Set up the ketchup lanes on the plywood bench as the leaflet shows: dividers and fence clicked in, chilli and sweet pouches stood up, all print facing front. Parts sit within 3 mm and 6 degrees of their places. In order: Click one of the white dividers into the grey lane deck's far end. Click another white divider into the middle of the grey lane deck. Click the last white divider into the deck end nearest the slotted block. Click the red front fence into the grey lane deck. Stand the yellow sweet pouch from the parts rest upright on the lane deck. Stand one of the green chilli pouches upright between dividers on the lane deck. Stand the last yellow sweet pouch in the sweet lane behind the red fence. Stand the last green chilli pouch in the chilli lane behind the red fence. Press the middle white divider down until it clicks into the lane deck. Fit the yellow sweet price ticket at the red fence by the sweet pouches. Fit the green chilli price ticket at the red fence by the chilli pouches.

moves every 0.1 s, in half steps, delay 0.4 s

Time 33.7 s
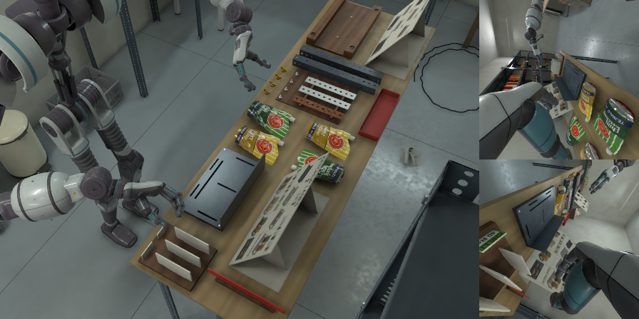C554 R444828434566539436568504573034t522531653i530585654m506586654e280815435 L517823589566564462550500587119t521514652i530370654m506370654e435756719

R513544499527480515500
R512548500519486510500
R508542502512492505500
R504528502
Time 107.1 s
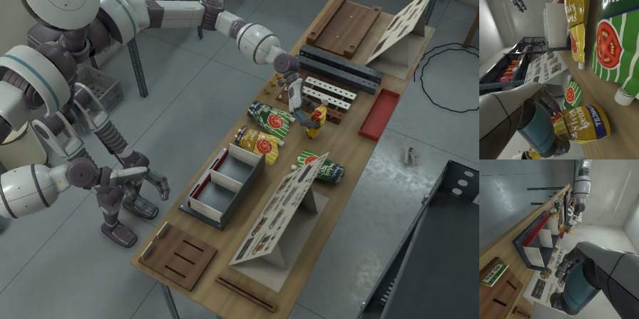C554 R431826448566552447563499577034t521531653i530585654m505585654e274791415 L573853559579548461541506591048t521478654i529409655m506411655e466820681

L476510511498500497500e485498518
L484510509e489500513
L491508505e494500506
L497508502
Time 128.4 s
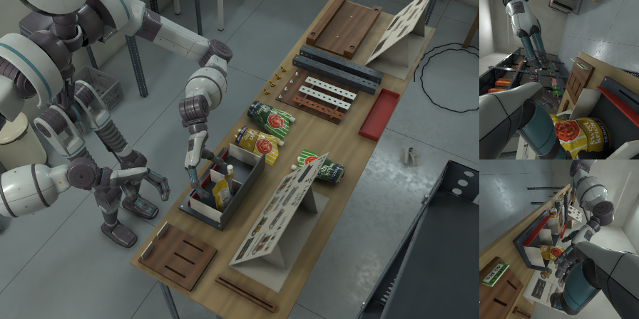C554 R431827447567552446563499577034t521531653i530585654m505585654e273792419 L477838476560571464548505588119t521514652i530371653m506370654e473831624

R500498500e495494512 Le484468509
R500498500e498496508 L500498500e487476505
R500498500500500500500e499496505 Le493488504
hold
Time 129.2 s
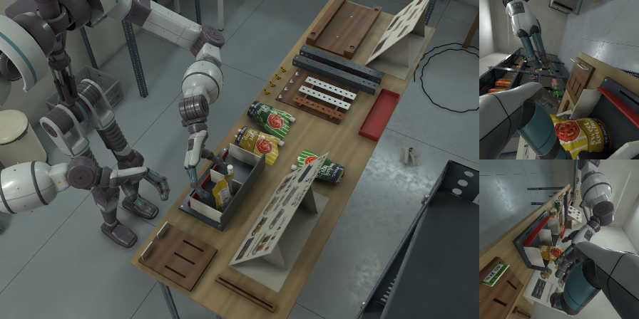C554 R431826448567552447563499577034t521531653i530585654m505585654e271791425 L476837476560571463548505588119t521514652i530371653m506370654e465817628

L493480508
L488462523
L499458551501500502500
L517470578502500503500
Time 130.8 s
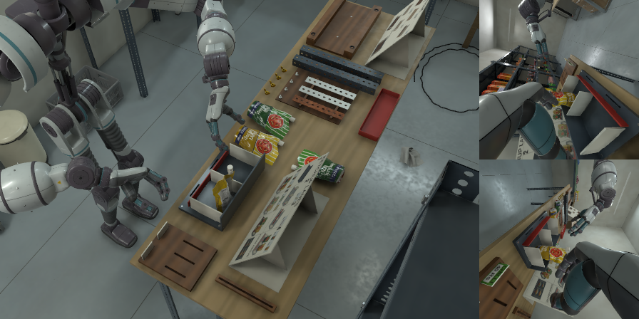C554 R431826448567552447563499578034t521531653i530585654m505585654e271791425 L493830524555577467547504588119t521514652i530371653m506370654e464797672

L555512593509500511500
L558514593510498513500
L559516591510498513500
L561520590511498515500e490474522
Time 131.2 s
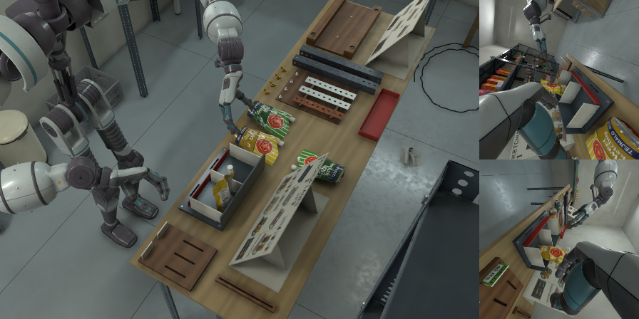C554 R431826448567552447563499578034t521531653i530585654m505585654e271791425 L502831541551580470547503588119t521514652i530371653m506370654e459786687

L561522587511500515500
L559528583510500513500
L548554564509498511500
L539570544507498508500
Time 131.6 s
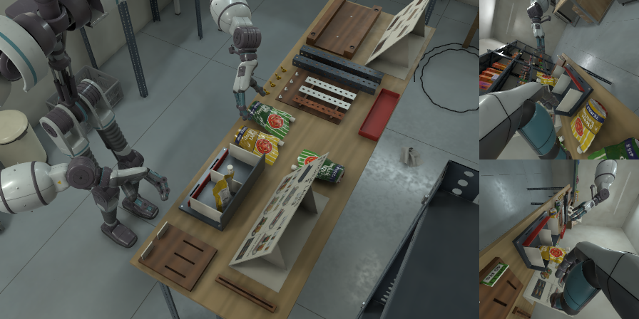C554 R431826448567552447563499578034t521531653i530585654m505585654e271791425 L514835563543587475546502589119t521514652i530371653m506370654e455779696

L524570521
L511554507503500501500
L504532500
L500516500
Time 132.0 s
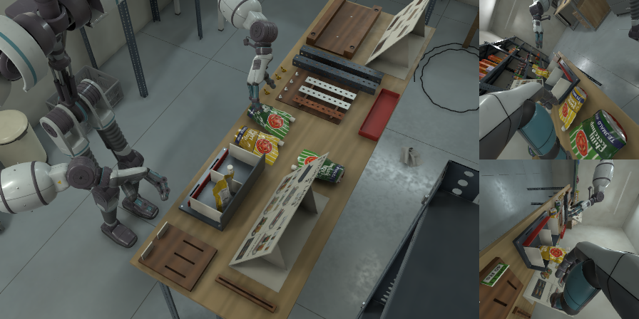C554 R431826448567552447563499577034t521531653i530585654m505585654e271791425 L524841578536591480546501589119t521514652i530371653m506370654e453778698

hold
hold
hold
L502502499501500502500
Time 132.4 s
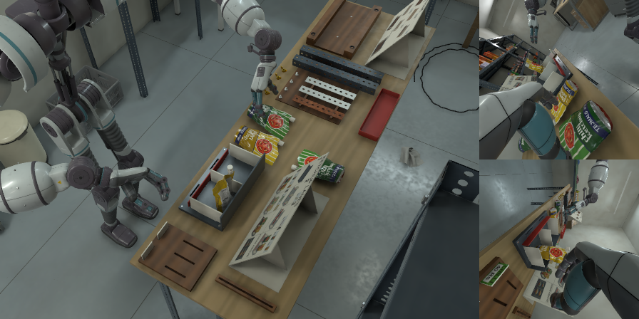C554 R431826448567552447563499577034t521531653i530585654m505585654e271791425 L528853581534592482546501589119t521514652i530371653m506370654e454782696

L507512496504500507500
L511524491508500514500
L519538489513500523500
L524548486516500528500e543530427
L523560487514500524500e538530430
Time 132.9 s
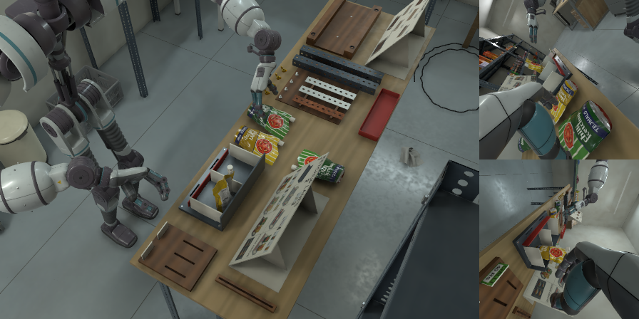C554 R431826448567552447563499577034t521531653i530585654m505585654e271791425 L527853581534592482546500589119t521514652i530371653m506370654e454783696

L513564490512500516500
L505554497
L500538500
L499522503500500500500
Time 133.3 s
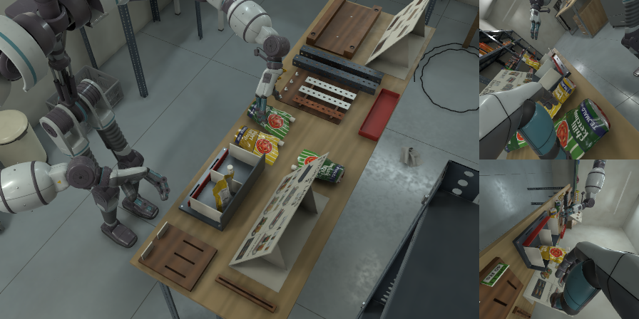C554 R431826448566552446563499577034t521531653i530585654m505585654e271791425 L530861579520597489546500589119t521514652i530371653m506370654e460788685

hold
hold
hold
L500498500t500493501i500506501m500502500
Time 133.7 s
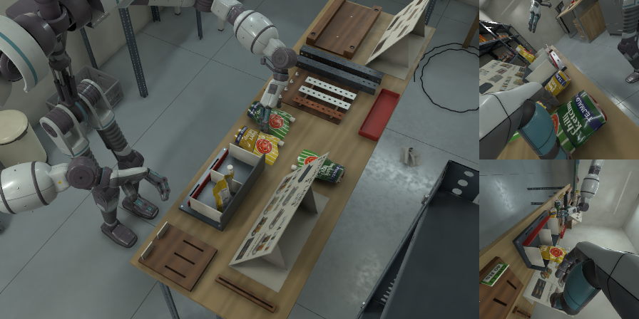C554 R431826448567552447563499577034t521531653i530585654m505585654e271791425 L532872578513599494546500589119t521514652i530371653m506370654e463793678

L500494500t500489501i500509501m500506500
L500498500t500487501i500511501m500509500
L500502500t500488501i500511501m500511501
Lt500494501i500505501m500511501
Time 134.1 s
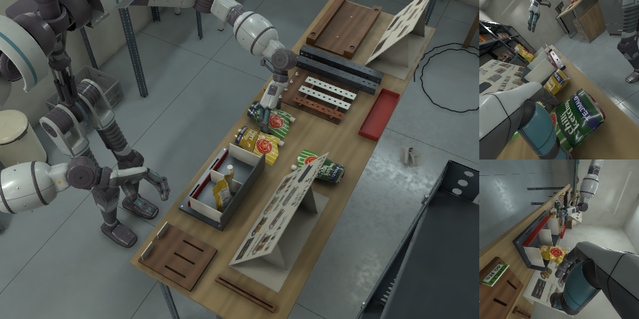C554 R431826448567552447563499577034t521531653i530585654m505585654e271791425 L532873578513599494546500589119t521514652i530371653m506370654e463794677

Lt500498500i500501500m500512500
Lt500499501m500511500
Lm500511500
Lt500488502i500506502m500501500
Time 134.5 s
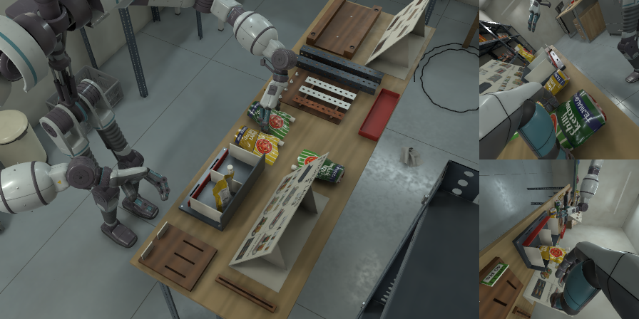C554 R431826448567552447563499577034t521531653i530585654m505585654e271791425 L532873578513599494546500589105t521503653i530379654m506378654e463794677

Lt501473501i500515502m500505499
Lt501460499i500523502m500509499
Lt502462497i500524500m500511499
Lt502468495i500524499m500513499
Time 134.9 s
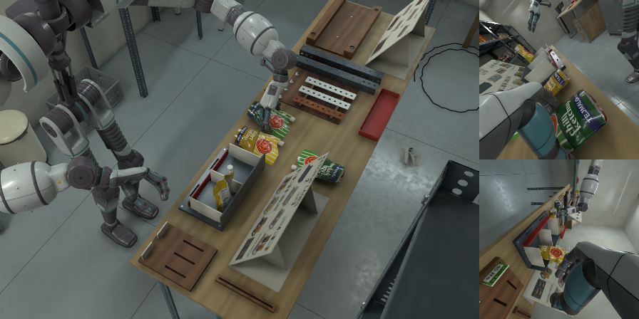C554 R431826448567552447563499577034t521531653i530585654m505585654e271791425 L532873578513599493546500589103t521505653i530380654m506386655e463794677

Lt501472494i500524497m500516498
Lt501474493i500524496m500518498
Lt501475493i500524496m500518498
Lt501476493i500523496m500517498
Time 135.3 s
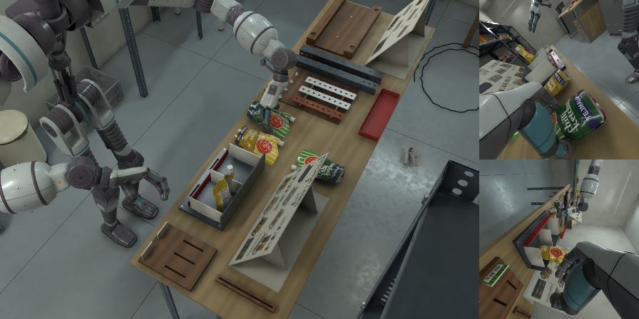C554 R431826448567552447563499577034t521531653i530585654m505585654e271791425 L532872578513599493546500589075t522485654i529389656m506389654e463794677

Lt501480495m500515498
Lt500487497i501515497m500511499
Lt500493499i501511498m500508499
L501500502t499498500i501507499m500506500
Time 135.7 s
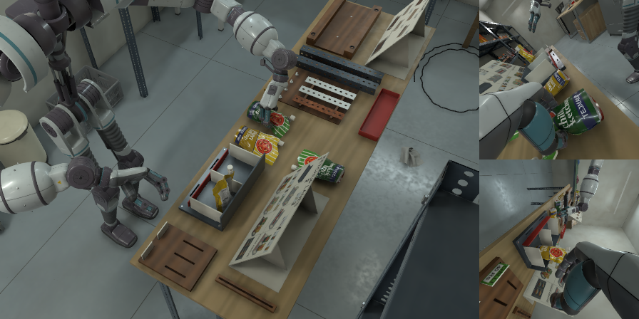C554 R431826448567552447563499577034t521531653i530585654m505585654e271791425 L532873578512599493546500589039t523464650i529406654m506403653e463794677

Lt499500501i500505500m500505500
Lt499500501i500504500m500505500
L500500500t499499500i500504499m500505499
L500500500t499497499i500504499m500505499
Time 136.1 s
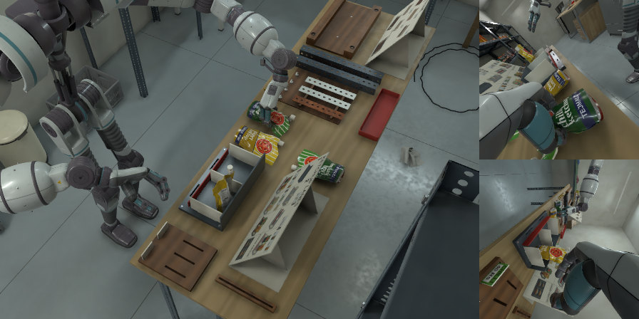C554 R431826448567552447563499577034t521531653i530585654m505585654e271791425 L532873578513599493546500589030t523461650i529411654m506410654e463794677

Lt499496499
Lt499496500i501504500m500504499
Li501503500
hold
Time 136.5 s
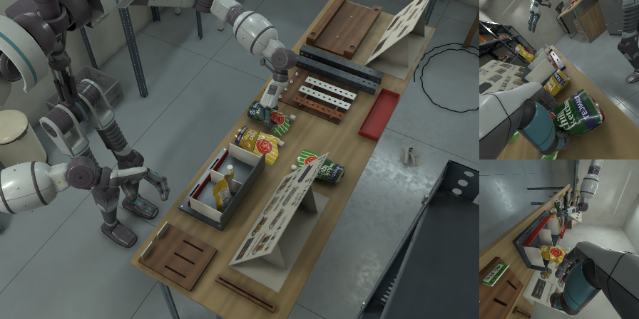C554 R431826448567552447563499577034t521531653i530585654m505585654e271791425 L532872578513599493546500589043t523471653i529408655m506409655e463794677

Lt499494499
hold
hold
L500488500497500495500
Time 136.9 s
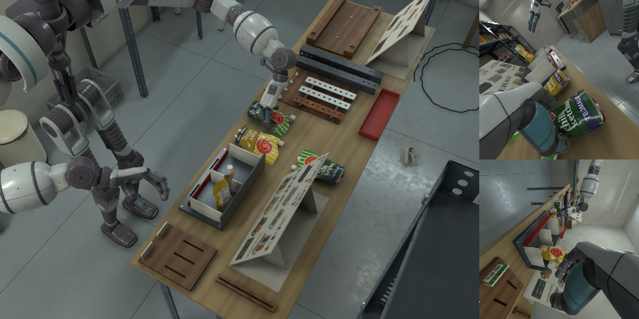C554 R431826448567552447563499577034t521531653i530585654m505585654e271791425 L532872578513599493546500589048t522475654i529407655m506409655e463794677

L500476500494500490500
L502468499492500486500
L505466497491502484500
L512464493489502481500
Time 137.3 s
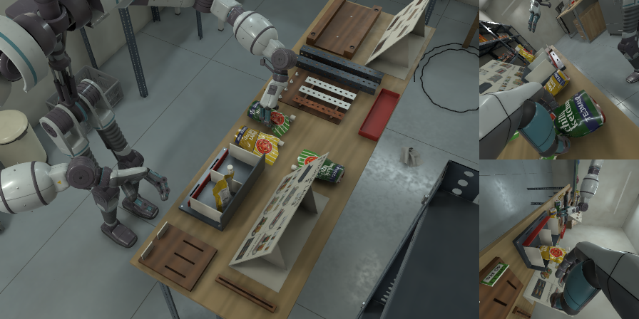C554 R431826448567552447563499577034t521531653i530585654m505585654e271791425 L532872578513599493546500589049t522477654i530407655m506408655e463794677

L523462487485500478500
L535464480482500473500e491492517
L542468476480500470500e493498508
L545468474479500468500e492506507
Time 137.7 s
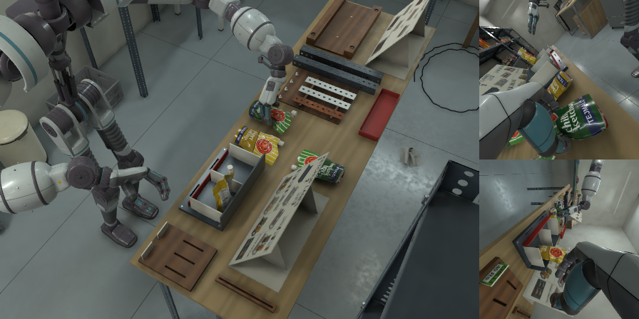C554 R431826448567552447563499577034t521531653i530585654m505585654e271791425 L532868578520597489546500589050t522477654i530406655m506408655e460791682

L543470475479500468500e490512506
L539474475479502468500e489518504
L538472478478502466500e487522505
L536476479478500466500e485528502
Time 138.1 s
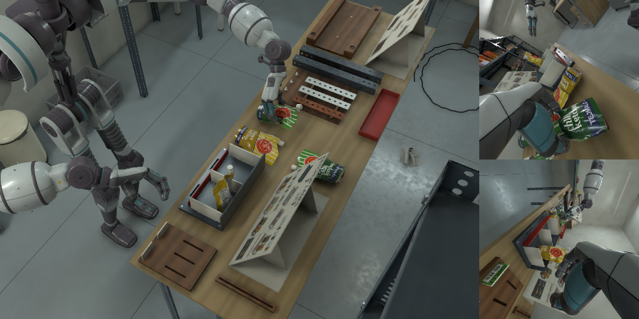C554 R431826448567552447563499577034t521531653i530585654m505585654e271791425 L540860574538590478547502588050t522477654i530407655m506408655e459790685

L529486483479500468500e480534502
L514498492479500468500e470542508
L492518507483500471500e455548519
L465522523486500476500e447538537
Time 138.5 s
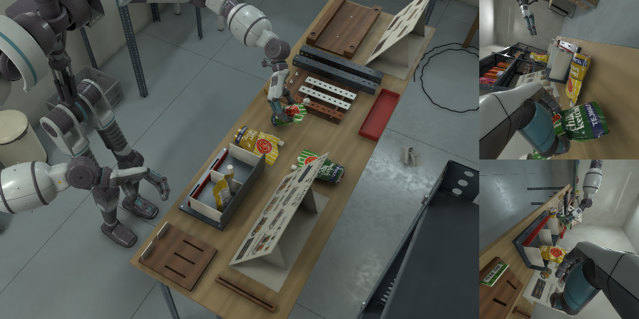C554 R431826448567552447563499577034t521531653i530585654m505585654e271791425 L550853568557575465548504588049t522477654i530407655m506408655e457794686

L450508533489500481500e445520548
L450510533493500488500e450512545
L461506525493500492500e459512533
L469510518494500494500
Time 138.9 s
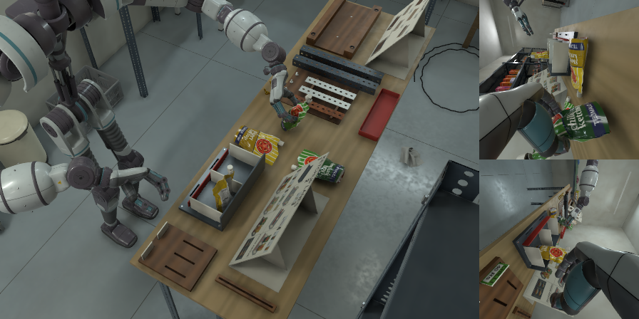C554 R431827448566552447563499577034t521531653i530585654m505585654e271791425 L554853566571556457549505587049t522477654i530408655m506408655e451802688

L474508515497500495500
L476504514497500495500
L480504514497500495500
L484504509
